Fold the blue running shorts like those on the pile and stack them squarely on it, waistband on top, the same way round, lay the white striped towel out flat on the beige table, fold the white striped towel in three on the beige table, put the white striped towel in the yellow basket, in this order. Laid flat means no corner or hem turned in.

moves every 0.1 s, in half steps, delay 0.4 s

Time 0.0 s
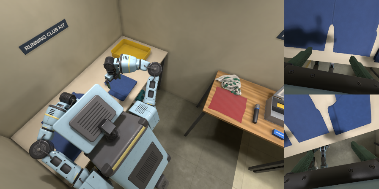C556 R444728428500600500558500581110e521680420 L383747370501600501559499581110e364704295

hold
B500498502
B502493508
B504487517
B506480525
B507474532
B508470537
B509468540
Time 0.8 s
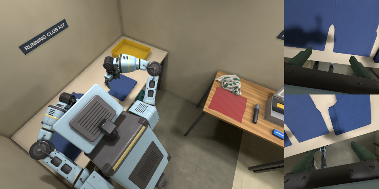C556 R442728429500600500556500583110e519680424 L382747370501600501556499583110e365704295

B510467542
B510467542
B510468540
B509471536
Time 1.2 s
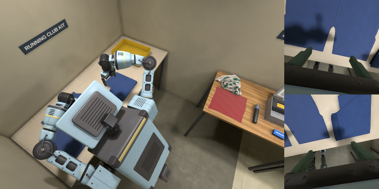C556 R432728437500600500547500588110e509680439 L379747371500600501547499588110e370704295

B507475531
B505480525
B504487517
B502494509
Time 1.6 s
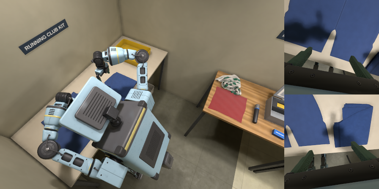C556 R421729443500600500537500593110e499680452 L376747372500600501537499593110e374704295

B500498505
B500498511
B501495523
B501492535
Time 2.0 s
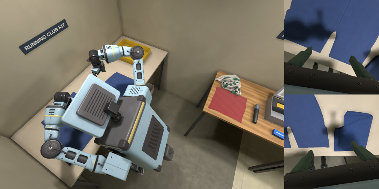C556 R414729446500600500531500595110e490680461 L374747372500600501531499595110e378704295

B502489545
B502487554
B502486563
B503485569
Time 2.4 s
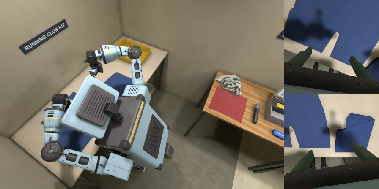C556 R409728443500600500526500597110e485680463 L372747367500600501526499596110e380704292

B503484574
B503483576
B503483577
B503483576
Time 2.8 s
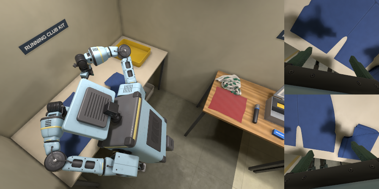C556 R392728433500600500509500600110e465680465 L368747352500600501509499600110e388704280

B503483575
B503484571
B503486564
B502487557
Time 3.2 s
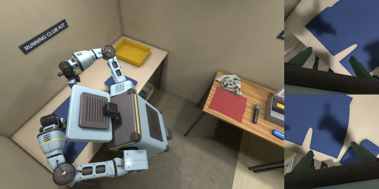C556 R369728412500600500483500598110e429680461 L368747328500600501483499599110e408704262

B502489548
B501492538
B501494527
B501497515
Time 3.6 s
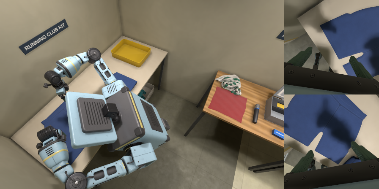C556 R357729395500600500465500594110e410680455 L371747311500600501466499594110e420704255

hold
hold
hold
hold
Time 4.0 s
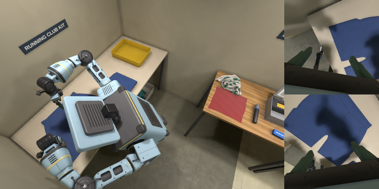C556 R352728384500600500456500590110e396680448 L375747302500600501456499590110e431704251

hold
hold
hold
R498500505498502501500
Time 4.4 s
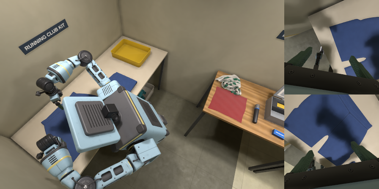C556 R352728383500600500455500590110e395680447 L375747302500600501456499590110e432704250

R494498511498504501500
R490498517496506501500
R486498525494510502500e511506517
R484500530494512502500e515506522
R482500535493514503500e515510526
R478502541490516502500e515516531
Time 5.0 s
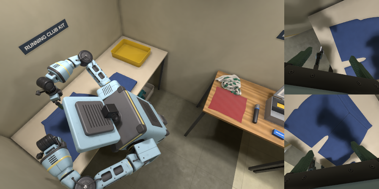C556 R351728385499600499457501590110e395681449 L375747302500600501456499590110e432704250

R478504548490516502500e516522534
R476506553488518503500e518526538
R476510557487520501500e518530540
R476516557486520502500e518534540
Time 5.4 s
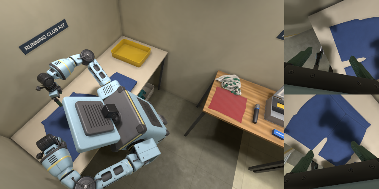C556 R347728392497600493466505594110e399684455 L375747302500600501456499590110e432704250

R476522557485520500500e518540540
R478528557485520500500e516544539
R478536557482522499500e514552540
R478542552481520497500e512554536
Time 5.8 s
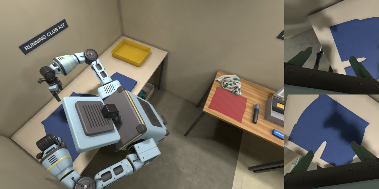C556 R343729402495599486478513597110e402688461 L375747302500600501456499590110e432704250

R477550546481518497500e506560532
R477558535483518496500e502564527
R477564524483516494500
R477570513482512492500e492572516
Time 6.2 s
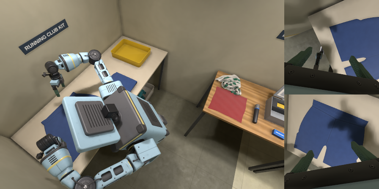C556 R338735415492596474493526596110e405698470 L375747302500600501456499590110e432704250

R477574501482510492500e485576510
R477576486482508492500e479570502
R478576472484504492500e474568495
R476576462488504492500
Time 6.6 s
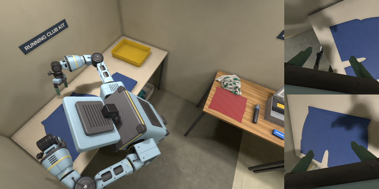C556 R333748423491592461507539592110e406712476 L375747302500600501456499590110e432704250

R472574453489506489500e461562479 Le502500499
R471574449493510488500e456554472
R466568447498512486500e453548463
R466570447504514483500e448540456
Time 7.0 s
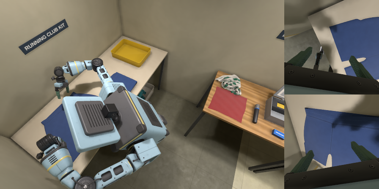C556 R328764420494586449515551585110e401728477 L375747302500600501456499590110e432704250

R462564444507516486500e448530452
R462556442510516487500e446522446
R463546441513514490500e447510444
R465540441517512493500e451504442
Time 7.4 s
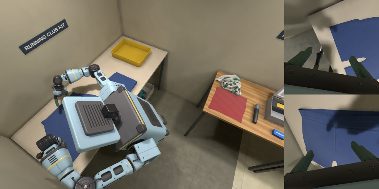C556 R320782408500584445527553580110e389743468 L375747302500600501456499590110e432704250

R464530443518510497500e452496440
R464524448522510500500e453488437
R463522450523508504500e457482437
R460516456522508506500e465480441
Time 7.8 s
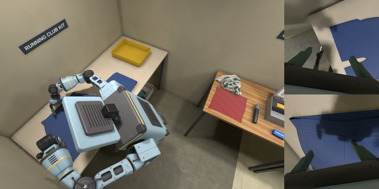C556 R312794395502588452540543581110e377746456 L375747302500600501456499590110e432704250

R461506462519508510500e473474448
R459496469520508513500e475470450
R461486479521506515500e479468453
R464480485523506514500e483464453
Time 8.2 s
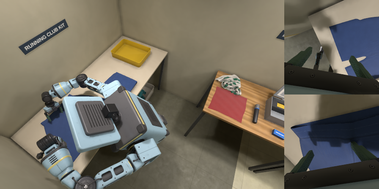C556 R304797384500595468546528584110e368742442 L375747302500600501456499590110e432704250

R468478489523506514500e487464458
R472480494520504513500e489470463
R476480499520502513500e491472467
R479482502520502511500e494472470
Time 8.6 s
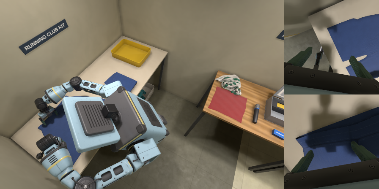C556 R295795378490598485549518585110e363734430 L375747302500600501456499590110e432704250

R482482503519502510500e498476473
R484484504517500510500e495484476
R486486503515500509500e496484480
R489488504511500506500e498488484
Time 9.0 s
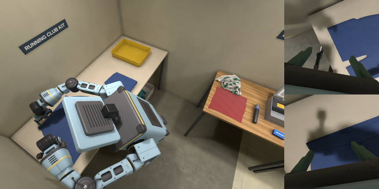C556 R289791377480598501550509586110e361728423 L375747302500600501456499590110e432704250

R491488504509500505500e497488486
R493490503507500506500
R494494502
R498498501503500501500
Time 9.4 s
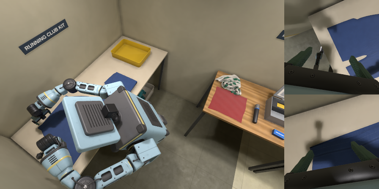C556 R286788378474596512550503586110e360725419 L375747302500600501456499590110e432704250

hold
hold
R500500500500500500496 L500502500500502500496
R500502500 L497512499500508500500
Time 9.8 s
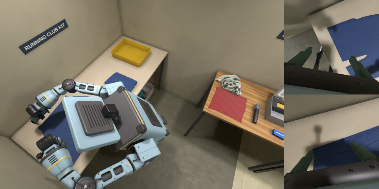C556 R285786379470594517550500586110e360723417 L375747302500600501456499590110e432704250

R500504500500500500488 L493524499500516500492
R500506500 L490536497500524500500
R500506500500500500491 L488546496500530500492
R500506500 L488550496500534500500
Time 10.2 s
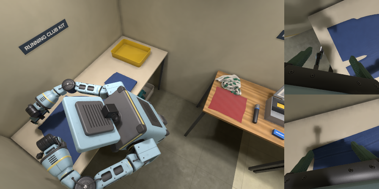C556 R285786379470594518550500586106e360723417 L375747302500600501457499590106e431705250

R500506500500500500492 L488550496500534500492
R500506500 L488550496500534500500
R500506500500500500492 L488550496500534500492
R500506500 L487550494498534501500
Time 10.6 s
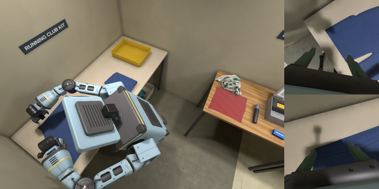C556 R285787379470594518550500586089e360724417 L373754301500600501472499596090e430709250

R500506500500502500492 L488548496500532500491
R500506500 L488550496500532500500
R500506500500500500492 L488550496500534500492
R498506501 L488550496500534500500
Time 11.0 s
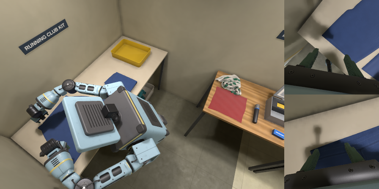C556 R285788379470594518550500586073e360724417 L370765301500600501498499600074e428716249

R498506501500500500494 L488548496500534500494
R500506500 L488544496500530500500
R500504500500500500497 L490538497500526500497e494514507
R500502500 L493530499500520500500
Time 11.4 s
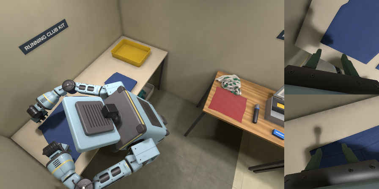C556 R285790379470594518551500586057e360725417 L367778300500600501526499596057e426724250

R500502500 L495520498498514501500
L497512499
L500504500500502500500
L500500500
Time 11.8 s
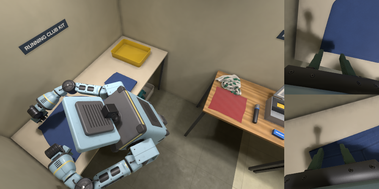C556 R285791379470594518551500586048e360726417 L365786299501600500545499589048e425728251

hold
R499500498 L500500500
R499504492500498500500 L501506497501498502500
R497510482 L505514496501496502500
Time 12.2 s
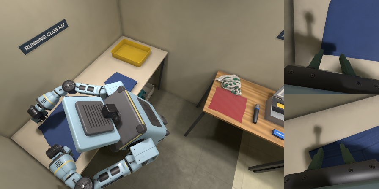C556 R285791379470594518551500586048e360726417 L364789299500600500551500586048e425729251

R493514473502496499500 L508522493500496500500
R490516465501494497500 L508528493500494500500
R489518463501494497500 L508532493500494500500
R490518465502494499500 L508528493500494500500
R492516471 L506522493500494500500
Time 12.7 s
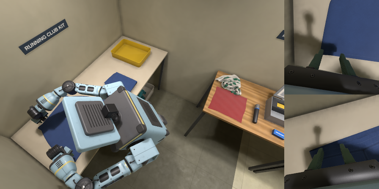C556 R284792377470594517550500586048e360727415 L365790298500600500550500587048e425730250

R494508481500496500500 L504514494
R499504492 L503508497
hold
hold
